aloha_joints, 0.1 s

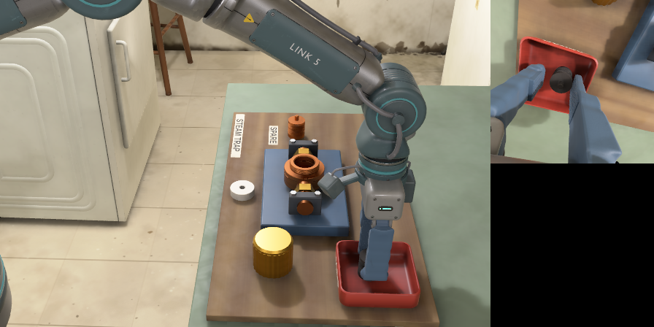R joints -7 62 62 0 56 3, 737 82 49, -1 0 -100, -6 100 0, 43. Torso joints 302. Base. Camera 643 -634 691, -10 82 -57, 99 11 -2
[-0.115, 1.088, 1.087, 0.004, 0.970, 0.051, 0.48, 0.302, 0.000, 0.000, 0.000]

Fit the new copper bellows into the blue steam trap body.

[-0.116, 1.080, 1.089, 0.004, 0.976, 0.053, 0.48, 0.302, 0.000, 0.000, 0.000]
